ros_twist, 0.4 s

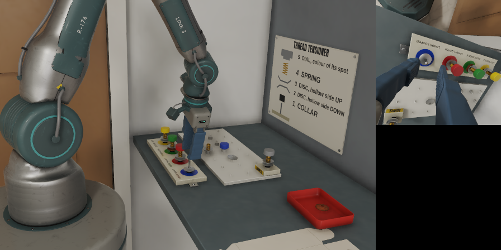R 434 -160 85, 21 18 -96, 73 62 28, 38. Base. Camera -550 -507 517, 89 32 -33, 34 -94 2

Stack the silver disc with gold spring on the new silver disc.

twist: {linear: {x: 0.179, y: -0.005, z: 0.002}, angular: {x: -0.12, y: 0.14, z: 0.00}}
gripper: {position: 0.041}
cmd_vel: {linear: {x: 0.000, y: 0.000}, angular: {z: 0.000}}
